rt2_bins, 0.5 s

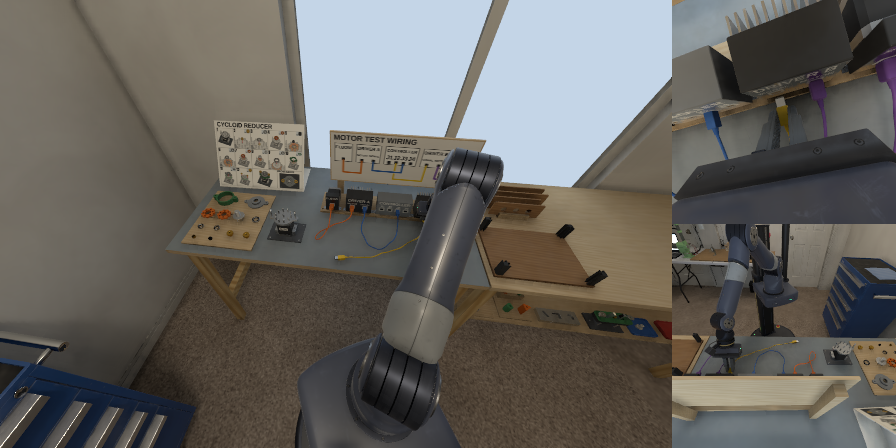R 534 -441 56, 40 -20 -89, -46 -89 0, 14. Base. Camera 16 125 762, 63 -22 -74, -33 -94 0

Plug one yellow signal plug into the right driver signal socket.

0 132 128 128 129 131 130 255 128 128 128
